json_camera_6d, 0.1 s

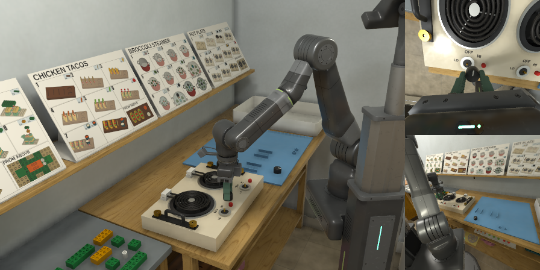R 87 199 1303, 4 92 39, 24 -39 89, 32. Base. Camera 830, -3 -92 -39
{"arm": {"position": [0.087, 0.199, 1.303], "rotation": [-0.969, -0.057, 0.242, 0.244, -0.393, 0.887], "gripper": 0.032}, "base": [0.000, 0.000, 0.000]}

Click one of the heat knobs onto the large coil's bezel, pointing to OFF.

{"arm": {"position": [0.076, 0.211, 1.295], "rotation": [-0.971, -0.058, 0.232, 0.236, -0.385, 0.892], "gripper": 0.023}, "base": [0.000, 0.000, 0.000]}
